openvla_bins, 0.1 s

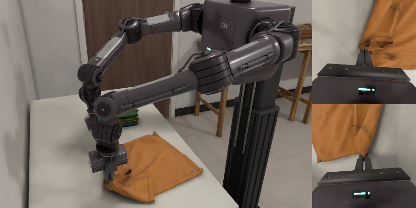R -193 151 1153, 31 93 20, -89 36 -28, 5. L -154 244 934, -7 81 58, 91 -19 37, 3. Base. Camera 685, 1 -90 -44

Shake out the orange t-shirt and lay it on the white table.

128 129 128 128 128 128 0 123 133 128 128 128 128 0 128 128 128
